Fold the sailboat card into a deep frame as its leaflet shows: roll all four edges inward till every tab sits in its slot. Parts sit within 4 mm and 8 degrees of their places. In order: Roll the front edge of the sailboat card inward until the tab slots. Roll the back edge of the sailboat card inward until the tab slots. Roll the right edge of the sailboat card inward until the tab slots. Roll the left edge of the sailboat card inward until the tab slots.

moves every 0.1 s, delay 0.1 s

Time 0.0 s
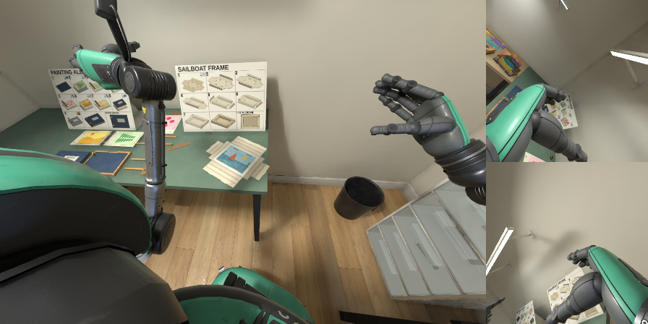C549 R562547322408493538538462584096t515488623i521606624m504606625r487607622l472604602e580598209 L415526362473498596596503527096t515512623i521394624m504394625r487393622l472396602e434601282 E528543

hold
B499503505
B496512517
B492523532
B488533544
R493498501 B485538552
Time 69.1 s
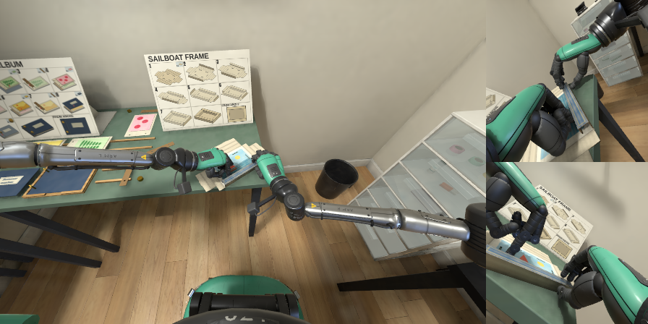C551 R510617344478573564476432569015t515532624i521562625m504562625r487562621l472564609e601569266 L484617332531594513418533454000t521456580i517452625m506456574r490460566l477461559e389534278 E501541

R493500527500493500500 L516500500500494500500
R491499524500494500500 L514500502500494500500
R489499520500495500500 L511500504501495500500
R489500516500496500500 L509499505501496501500e514496508
R490500512500497500500 L508499504500497501500e508499505
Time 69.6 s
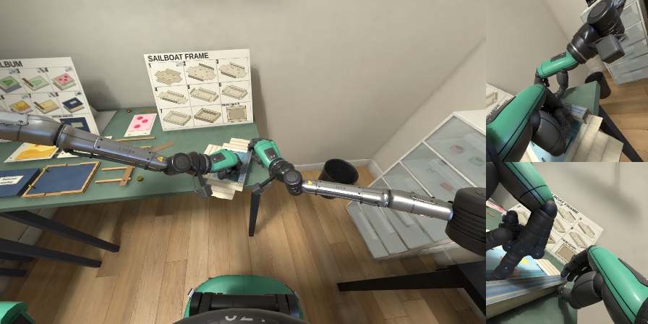C551 R506617358470573561468432566015t515532624i521562625m504562625r487562621l472564609e596567272 L492618332529594516424533444000t521456580i517452625m506456574r490460566l477461559e401524287 E501541

R491499509500498500500 L506499504500497500500e507499504
Le503501502
R499498502 L501499501
hold
hold
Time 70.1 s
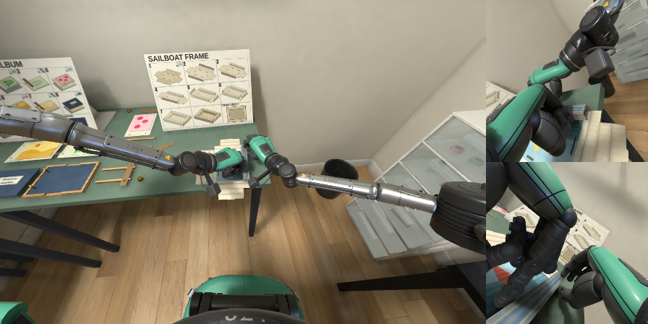C551 R503617362468574560466432565015t515532624i521562625m504562625r487562621l472564609e593568274 L494618334528595517426532441000t521456580i517452625m506456574r490460566l477461559e404524289 E501541

hold
hold
hold
L500499500
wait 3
R506498496500495500500 L495498502501503501500
R513496492500491500500 L490496505502506501500
R513495486500495500500e517492490 L489495507502507501500
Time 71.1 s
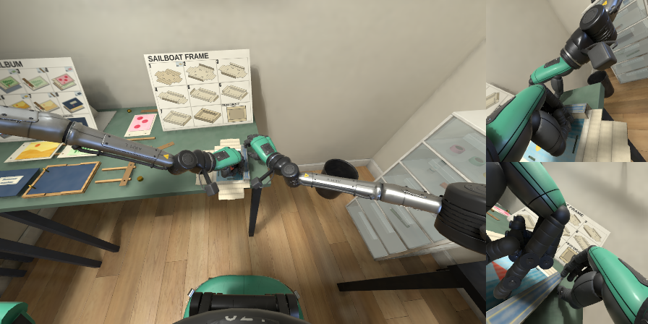C551 R504616361466573559463432563015t515532624i521562625m504562625r487562621l472564609e594567274 L493617334527595518424532444000t521456580i517452625m506456574r490460566l477461559e403524288 E501541

R508494480500502500500e513493492 L491495508501508501500
R503492474500507500500e510496492 L494494514501510501500
R501493469500511500500e507500492 L496494521500511500500
R498494466500513500500e503505493 L498494528500511500500
R497494467500515500500e498510495 L499494534500512500500
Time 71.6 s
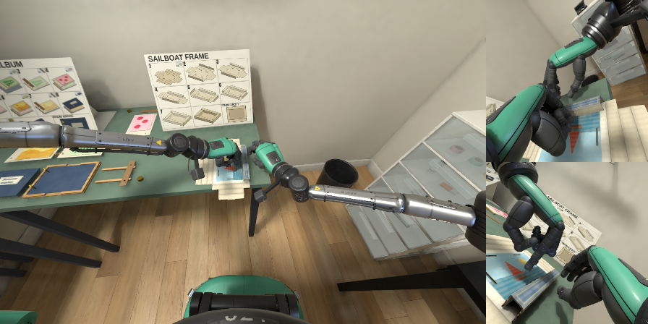C551 R507613348471573562469432566015t515532624i521562625m504562625r487562621l472564609e601565269 L489614342529595514415532459000t521456580i517452625m506456574r490460566l477461559e396532285 E501541

R496496471500515500500e492513499 L502495534500512500500
R494498478500515500500 L506497531500511500500
R487499487500516500500 L515498525500511500500
R479500494500516499500 L523499519500511500500
R475501499500515499500 L527499513500510500500
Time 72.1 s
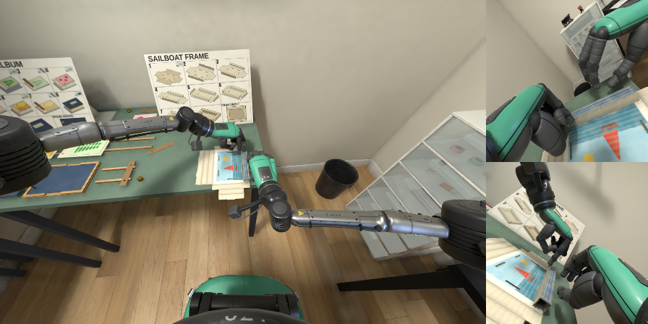C551 R503612336489573567489432572015t515532624i521562625m504562625r487562621l472564609e596573269 L494612358531595508408532478000t521456580i517452625m506456574r490460566l477461559e405546289 E501541

R476501501500512500500 L525499508500507500500
R485504500500508500500e474510508 L516502504500504500500
R494506500e487504504 L507507501
R498510501500501500500 L503512500
R499513501 L501514500
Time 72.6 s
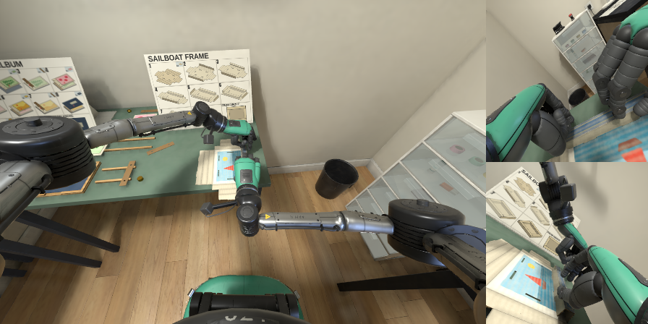C551 R496614336500573568500432573015t515532624i521562625m504562625r487562621l472564609e580581273 L503614361532595504406532487000t521456580i517452625m506456574r490460566l477461559e419550294 E501541

R499509501 L501509499
L500503499
hold
hold
hold
hold
